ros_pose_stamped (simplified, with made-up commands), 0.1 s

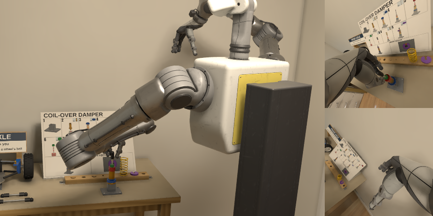R 525 -204 583, 0 0 -100, 100 0 0, 104, tips 9 -10 133, 25 112 135, 7 113 135, -11 113 131. L 549 125 167, 0 -1 -100, -95 -30 0, 23, tips 15 -31 134, 26 -70 135, 7 -70 135, -11 -43 71. Base. Camera -838 1092 734, 74 -64 -21, -65 -76 6
right_pose: {position: {x: 0.5249, y: -0.2044, z: 0.5832}, orientation: {x: -0.707, y: -0.707, z: 0.001, w: 0.001}}
right_gripper: {position: 0.1037}
right_thumb: {thumb_x: 0.0088, thumb_y: -0.0100, thumb_z: 0.1331}
right_index: {index_x: 0.0249, index_y: 0.1123, index_z: 0.1349}
right_middle: {middle_x: 0.0065, middle_y: 0.1127, middle_z: 0.1353}
right_ring: {ring_x: -0.0114, ring_y: 0.1131, ring_z: 0.1313}
left_pose: {position: {x: 0.5493, y: 0.1253, z: 0.1668}, orientation: {x: 0.807, y: -0.590, z: 0.003, w: 0.003}}
left_gripper: {position: 0.0227}
left_thumb: {thumb_x: 0.0154, thumb_y: -0.0312, thumb_z: 0.1341}
left_index: {index_x: 0.0260, index_y: -0.0697, index_z: 0.1353}
left_middle: {middle_x: 0.0068, middle_y: -0.0705, middle_z: 0.1351}
left_ring: {ring_x: -0.0106, ring_y: -0.0434, ring_z: 0.0714}
base: {forward: 0.0000, left: 0.0000, turn_left: 0.000}

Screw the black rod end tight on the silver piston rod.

right_pose: {position: {x: 0.5246, y: -0.2037, z: 0.5834}, orientation: {x: -0.707, y: -0.707, z: 0.001, w: 0.001}}
right_thumb: {thumb_x: 0.0088, thumb_y: -0.0099, thumb_z: 0.1331}
left_pose: {position: {x: 0.5492, y: 0.1263, z: 0.1669}, orientation: {x: 0.807, y: -0.590, z: 0.002, w: 0.001}}
left_gripper: {position: 0.0231}
left_thumb: {thumb_x: 0.0154, thumb_y: -0.0307, thumb_z: 0.1344}
left_middle: {middle_x: 0.0068, middle_y: -0.0701, middle_z: 0.1352}
left_ring: {ring_x: -0.0107, ring_y: -0.0436, ring_z: 0.0715}
base: {forward: 0.0002, left: 0.0000, turn_left: 0.000}
